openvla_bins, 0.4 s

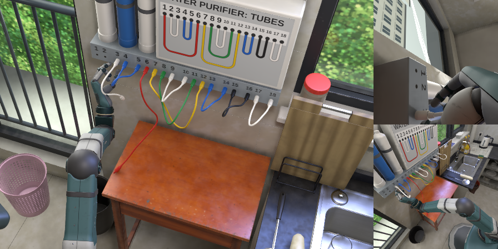R -266 -200 1736, 56 -81 17, -65 -55 -52, 14, tips 15 27 125, 15 68 125, 6 43 75. Base. Camera 1649, 4 -63 -78

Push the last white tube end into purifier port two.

117 167 130 75 134 123 42 128 127 128 128 128 129 128 128 126 128 128 128
